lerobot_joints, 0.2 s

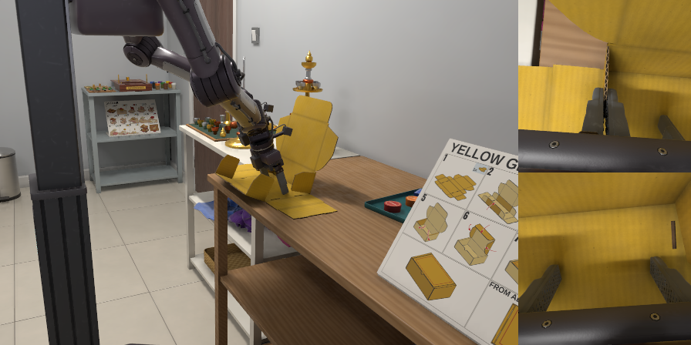R joints 25 -2 -60 54 -5 -57 64, 492 53 17, 35 0 -94, 1 -100 0, 99. L joints 26 37 -57 80 -29 -46 84, 522 194 60, 41 1 -91, 2 -100 -1, 2. Torso joints 925. Base. Camera -160 -1137 456, 43 86 -28, 90 -44 2
{"right_j1.pos": 24.8, "right_j2.pos": -1.7, "right_j3.pos": -59.5, "right_j4.pos": 53.7, "right_j5.pos": -5.4, "right_j6.pos": -57.2, "right_j7.pos": 63.6, "right_grip.pos": 90, "left_j1.pos": 25.5, "left_j2.pos": 36.5, "left_j3.pos": -56.9, "left_j4.pos": 80.4, "left_j5.pos": -28.8, "left_j6.pos": -46.1, "left_j7.pos": 84.2, "left_grip.pos": 2, "t1.pos": 924.8, "forward.pos": 0.0, "left.pos": 0.0, "turn_left.pos": 0.0}

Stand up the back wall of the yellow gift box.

{"right_j1.pos": 25.4, "right_j2.pos": -3.1, "right_j3.pos": -60.1, "right_j4.pos": 50.2, "right_j5.pos": -4.7, "right_j6.pos": -56.6, "right_j7.pos": 63.8, "right_grip.pos": 91, "left_j1.pos": 23.9, "left_j2.pos": 38.6, "left_j3.pos": -62.4, "left_j4.pos": 82.3, "left_j5.pos": -16.9, "left_j6.pos": -44.5, "left_j7.pos": 80.3, "left_grip.pos": 1, "t1.pos": 923.7, "forward.pos": 0.2, "left.pos": 0.1, "turn_left.pos": 0.0}
